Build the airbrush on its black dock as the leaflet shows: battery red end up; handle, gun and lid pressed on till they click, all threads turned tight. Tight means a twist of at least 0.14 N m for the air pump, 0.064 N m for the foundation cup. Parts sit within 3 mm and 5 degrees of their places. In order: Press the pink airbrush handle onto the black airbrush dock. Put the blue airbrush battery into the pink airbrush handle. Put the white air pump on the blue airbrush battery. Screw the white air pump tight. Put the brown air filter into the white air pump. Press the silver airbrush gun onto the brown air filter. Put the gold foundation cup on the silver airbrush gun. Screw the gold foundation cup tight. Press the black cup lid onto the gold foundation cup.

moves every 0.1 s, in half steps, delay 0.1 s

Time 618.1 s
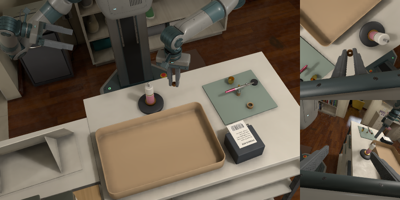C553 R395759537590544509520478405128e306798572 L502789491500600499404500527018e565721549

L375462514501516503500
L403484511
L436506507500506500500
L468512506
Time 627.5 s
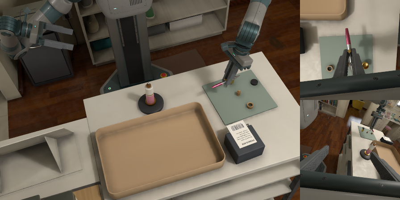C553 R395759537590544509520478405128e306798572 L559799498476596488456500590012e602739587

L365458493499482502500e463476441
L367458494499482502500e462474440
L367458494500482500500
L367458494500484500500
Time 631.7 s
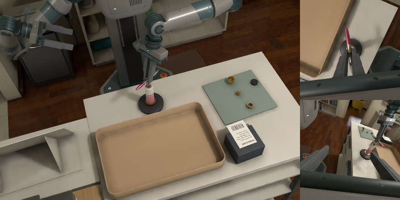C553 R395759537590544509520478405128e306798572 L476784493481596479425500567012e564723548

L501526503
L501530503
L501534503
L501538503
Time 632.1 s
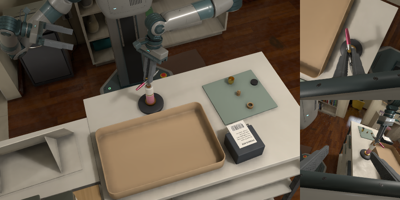C553 R395759537590544509520477405128e306798572 L476784493481596478425500567012e564723548

L501544503
L501546503
L503544503
L502542505
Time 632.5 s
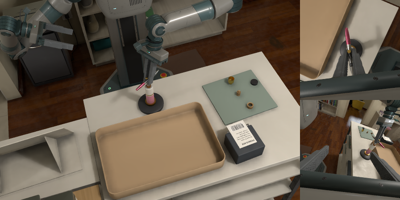C553 R395759537590544509520477405128e306798572 L476786493480596478426500567013e564725548

hold
hold
hold
L502500501500500500500
hold
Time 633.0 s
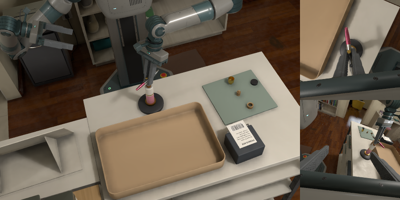C553 R395759537590544509520477405128e306798572 L476787493480595478425500567012e565725548

hold
hold
hold
L501498503
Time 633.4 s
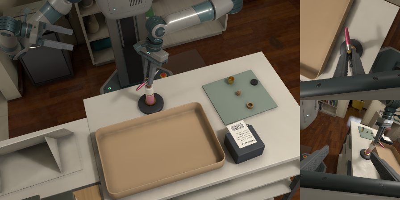C553 R395759537590544509520478405128e306798571 L476787493480596478425500567012e565725548

hold
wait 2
L501498503500500500540
L501498503500500500540
L501498503500500500540
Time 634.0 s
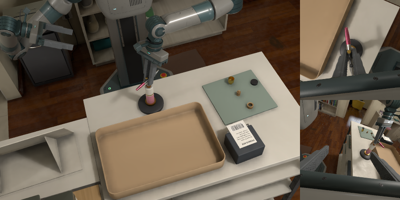C553 R395759537590544509520478405128e306798572 L476787493480596478425500567030e565725548

L501498504500500500530
hold
hold
hold
hold
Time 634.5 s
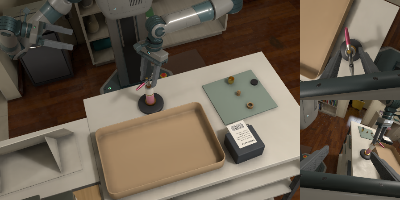C553 R395759537590544509520478405128e306798572 L476787493481596478425500567057e565725548

hold
L503488503503500499500
L503470503
L507436505503496499500
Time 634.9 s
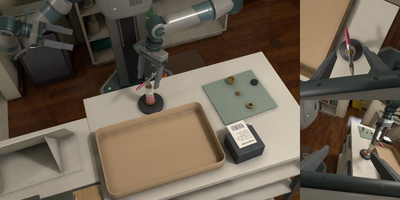C553 R395759537590544509520478405128e306798572 L476787493481596478425500567082e564725548

L513406506501490498500
L535398510503478497500
L560412517506466496500
L585454523508458496500
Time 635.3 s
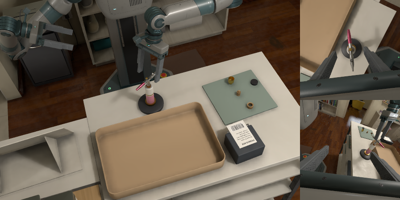C553 R395759537590544509520478405128e306798572 L478775493483596479422500563082e564718549

L603492527508454496500
L610524530508452496500
L610540530508452496500e558510546
L608548531508452496500
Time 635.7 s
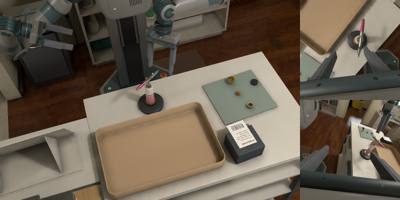C553 R395759537590544509520478405128e306798572 L493771497490597479409499542082e572714556

L606550530508452496500
L606552530510452497500
L606552530509452499500
L606552530509452499500
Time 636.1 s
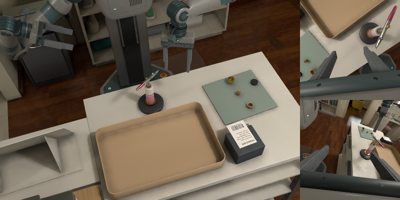C553 R395759537590544509520478405128e306798572 L510779501497598482401500515082e581717564

L606550530509452499500
L605552532511452499500e546526550
L605550532508452501500e544526551
L606550530508452501500e543526553
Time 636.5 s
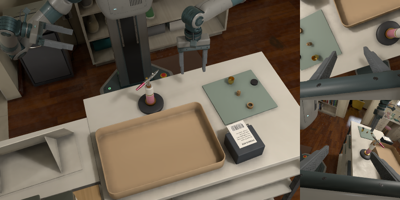C553 R395759537590544509520478405128e306798572 L528788506501599487401500488082e590722572

L604550530508452503500e542530555
L603552532508452503500e539528554
L603552532508452503500
L603552532508452503500
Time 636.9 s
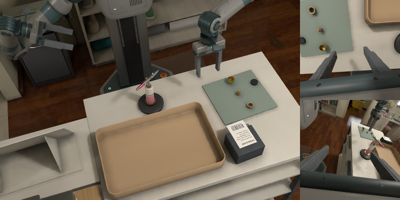C553 R395759537590544509520478405128e306798571 L545796510503600492408499462082e597726581

L601550531507452505500
L600550528507452505500
L596550529507454505500
L577548522505462504500
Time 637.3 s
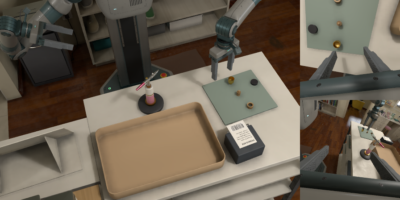C553 R395759537590544509520478405128e306798572 L561805515501600497422499438082e603732591

L551546518503474503500
L526532509502486501500
hold
hold
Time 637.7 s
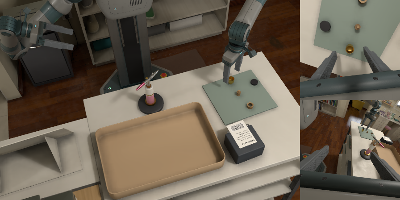C553 R395759537590544509520478405128e306798572 L572812518499600500434500425082e606736596

hold
hold
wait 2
L497498501
hold
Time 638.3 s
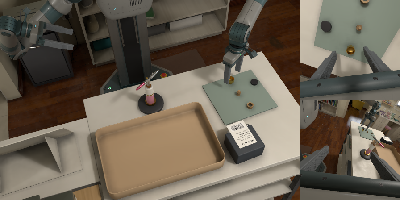C553 R395759537590544509520478405128e306798571 L572813518500600500434500425082e606736596

hold
hold
hold
L500516500
L500534500
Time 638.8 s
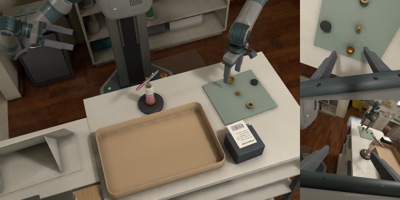C553 R395759537590544509520478405128e306798571 L572813518500600500434500425082e606736595

L500544500
L500542500
L500526500
hold
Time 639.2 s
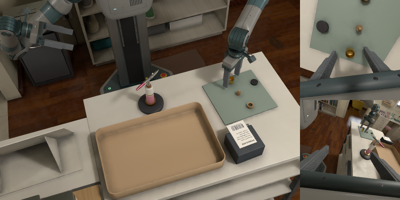C553 R395759537590544509520478405128e306798572 L572820517500600500434500425082e605739595

hold
hold
L501500503
hold
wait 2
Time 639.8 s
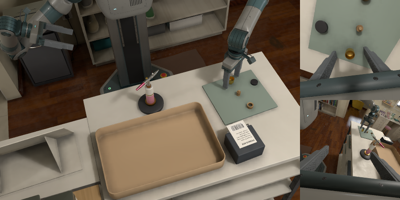C553 R395759537590544509520478405128e306798572 L572821517500600500434500425082e605740594

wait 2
L501498503500500500460
L501498503500500500460
L501498503500500500460
L499498502500500500460
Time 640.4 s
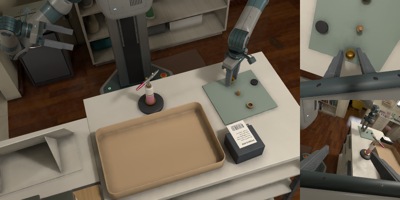C553 R395759537590544509520478405128e306798572 L572821517500600500434500425029e605740594

L499498502500500500490
L499498502500500500490
L499484502498498499490e498488495
L496458501498496499500
L481430500500492500500
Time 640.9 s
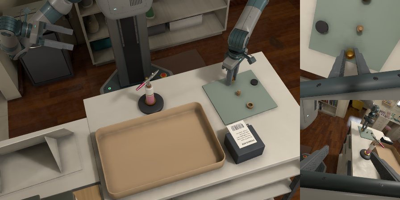C553 R395759537590544509520478405128e306798572 L572821517500600500434500425027e605739594

L457410496500486500500
L428408488500482500500
L403418481500478500500
L387432478502478501500e459460429
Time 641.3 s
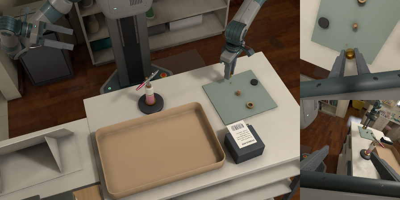C553 R395759537590544509520478405128e306798572 L566808516500600499440499420027e604734593

L379438477502478501500e454460425
L379442477502478501500e448458423
L376442478500478500500
L376444478499478502500
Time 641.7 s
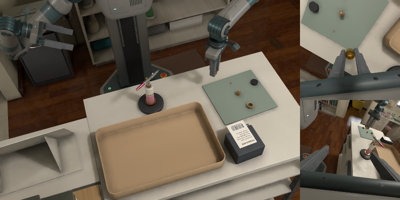C553 R395759536590544509520478405128e306798572 L547798512500600500450500413027e597727581

L376444478499478502500
L379444477499478502500
L379442477500478500500
L379442477500478500500e417452429
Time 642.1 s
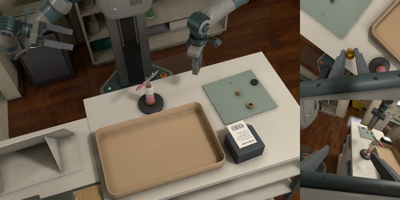C553 R395759537590544509520478405128e306798572 L527789508500600500462500408027e587721569

L377444476500478500500
L379442477499478502500
L378444479499478502500
L381444478499478502500
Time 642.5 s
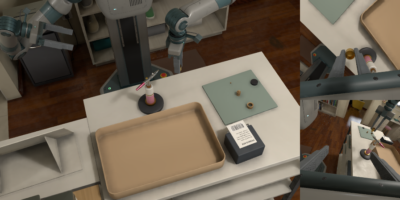C553 R395759537590544509520478405128e306798572 L507780504500600500473500404027e573713557

L383446478500478500500
L398462482500482500500
L425488489498486499500
L455506495
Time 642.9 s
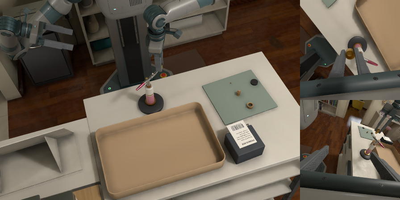C553 R395759537590544509520478405128e306798571 L488771500500600501485501401027e557706549

L481510500
hold
L501502503499500502500
hold
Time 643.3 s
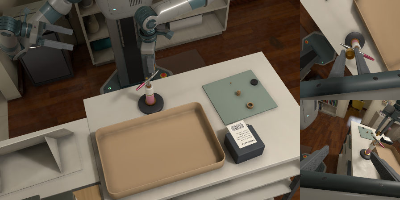C553 R395759537590544509520478405128e306798571 L482772499500600500489500401027e553706546

hold
hold
L501502503
L501506503
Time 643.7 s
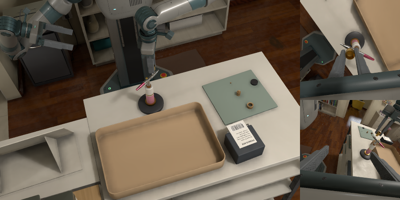C553 R395759537590544509520478405128e306798571 L482773499500600500489500401027e553707546

L501510503
L501512503
L501512503
L501512503
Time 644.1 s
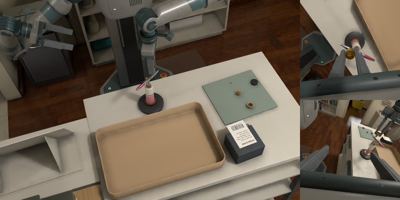C553 R395759537590544509520478405128e306798571 L482774499500600500489500401027e553707546

L501512503
L501498503
hold
hold
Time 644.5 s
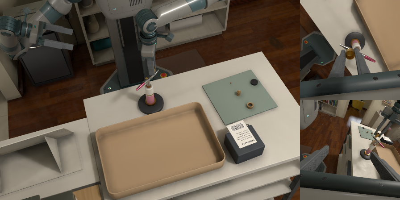C553 R395759537590544509520478405128e306798571 L482776499500600500489500401027e553708546

hold
hold
hold
L501494503500544500500
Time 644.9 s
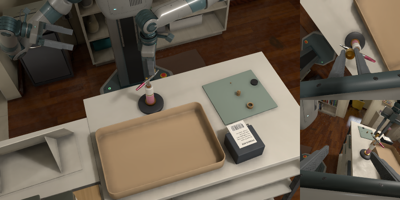C553 R395759537590544509520478405128e306798571 L482776499500600500489500401027e553708546

L501498503500588500500
L501502503500622500500
L501502503500634500500
L501500503499638502500
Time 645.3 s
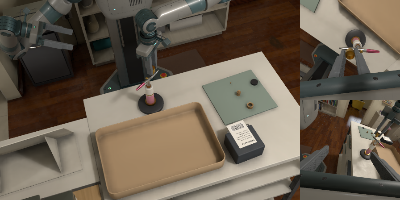C553 R395759537590544509520478405128e306798571 L482775499500600500445500416027e553710545

L501500503499640502500
L501500503499640502500
L501498503500640500500
L501498503500640500500
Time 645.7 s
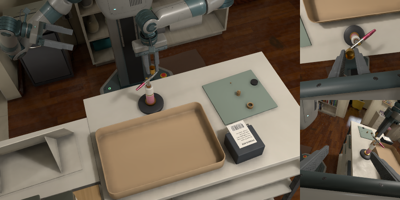C553 R395759537590544509520478405128e306798571 L482775499500600500402500480027e554715544

L501498503500640500500
L501500503499640502500e501518496
L503500503499638502500
L503498503499638502500
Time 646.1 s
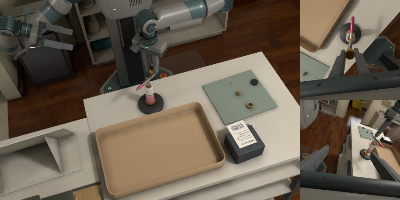C553 R395759537590544509520478405128e306798571 L482776499500600500417500556027e554719543

L501496503499640502500
L501496503500640500500
L501496503500640500500
L501496503499640502500e499510497
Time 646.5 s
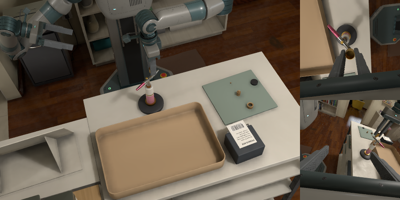C553 R395759537590544509520478405128e306798572 L482776499500600500481500598027e554722542

L501496503499640502500e501492503
L501496503499640502500
L501496503499640502500
L502496501499640502500
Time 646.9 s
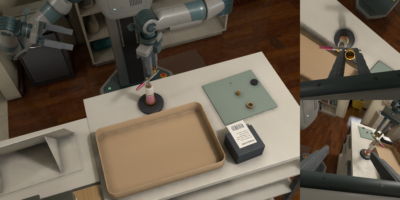C553 R395759537590544509520478405128e306798571 L482776499500600500556500583027e554723542

L502496501499636502500e499510497
L501496503499610502500
L501496503497582501500e499490502
L501498503497560501500e501478504
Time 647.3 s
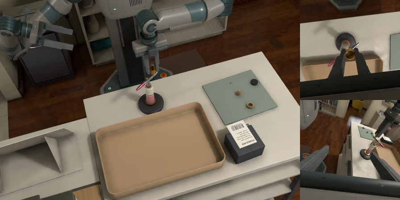C553 R395759537590544509520478405128e306798571 L482776499500600500597500526027e554724542

L501496503499550502500
L500496500500548500500
L500496500500544500500
L500496500500532500500
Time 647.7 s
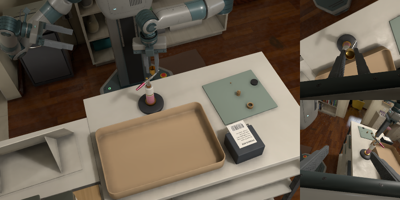C553 R395759537590544509520478405128e306798571 L482776499500600500600500496027e554722542

hold
hold
hold
hold
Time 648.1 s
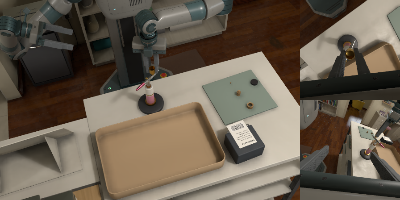C553 R395759537590544509520478405128e306798571 L482776499500600501599500485027e554722542

L501498503497500501511
hold
hold
hold
L501498503500492500500
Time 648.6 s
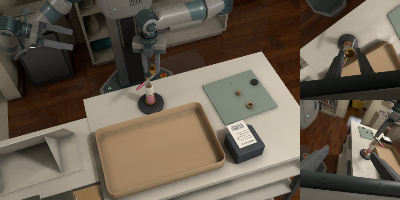C553 R395759537590544509520478405128e306798572 L482776499500600500599500485038e554722542

L501498503500456500500
L501498503500414500500
L501498504500382500500
L501498504500368500500e499480504
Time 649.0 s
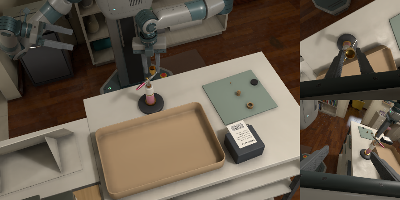C553 R395759537590544509520478405128e306798572 L482776499500600500600500505038e554721542

L501498504500364500500
L503498503500362500500
L501498503499362502500
L501498503499362502500e498478506
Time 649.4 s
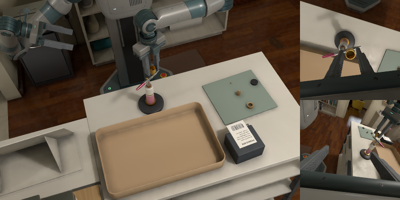C553 R395759537590544509520478405128e306798572 L482776499500600500570500572038e554718543

L501498503500362500500
L503498503500362500500
L501498503500362500500
L503498503500362500500
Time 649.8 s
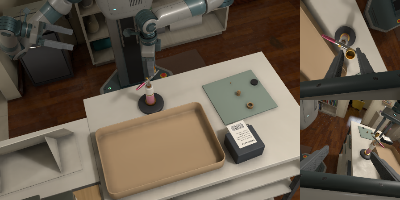C553 R395759537590544509520478405128e306798571 L482776499500600500499500600038e554714544

L501498503500362500500e495470507
L501498503500362500500
L501498503500362500500
L501498503500362500500
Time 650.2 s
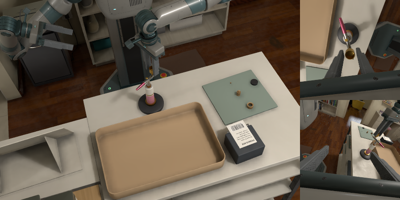C553 R395759537590544509520478405128e306798571 L482776499500600500429500570038e553710545

L501498503500362500500
L501496503498362499500
L501498503498362499500e490468509
L501498504500362500500
